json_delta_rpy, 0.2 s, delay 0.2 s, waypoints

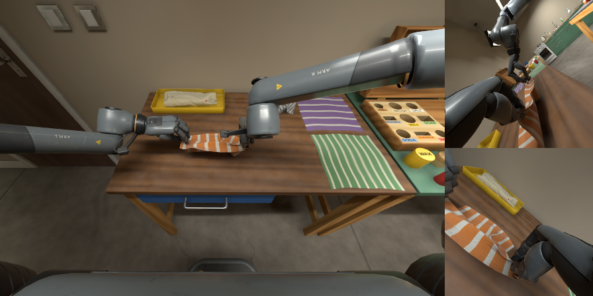R 518 -75 952, 1 -1 -100, 100 1 1, 0, tips 17 33 122, 23 46 123, 6 46 124, -13 48 121. L 519 135 957, 19 -47 -86, -7 87 -49, 0, tips 14 -43 124, 24 -50 124, 6 -50 126, -13 -48 121. Base. Head 0 52. Camera 125 0 1416, 62 0 -79, 0 -100 0

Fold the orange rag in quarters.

{"right": {"position": {"x": -43.1, "y": 0.2, "z": -40.7}, "rotation": {"roll": 0.0, "pitch": 0.4, "yaw": -0.4}, "thumb": {"thumb_x": 2.8, "thumb_y": 25.7, "thumb_z": -10.2}, "index": {"index_x": -1.0, "index_y": -13.7, "index_z": -6.9}, "middle": {"middle_x": 0.0, "middle_y": -6.5, "middle_z": -4.4}, "ring": {"ring_x": 0.0, "ring_y": 0.5, "ring_z": 0.3}}, "left": {"position": {"x": -41.1, "y": 1.1, "z": -41.2}, "rotation": {"roll": -1.0, "pitch": 0.4, "yaw": 0.3}, "grip": 0.01, "thumb": {"thumb_x": 6.4, "thumb_y": -29.0, "thumb_z": -13.6}, "index": {"index_x": -0.8, "index_y": 15.3, "index_z": -7.9}, "middle": {"middle_x": 0.0, "middle_y": 12.0, "middle_z": -6.6}, "ring": {"ring_x": -0.5, "ring_y": -0.4, "ring_z": -0.3}}, "base": {"forward": 0.2, "left": 0.0, "turn_left": 0.0}, "head": {"pan": 0.1, "tilt": -0.1}}
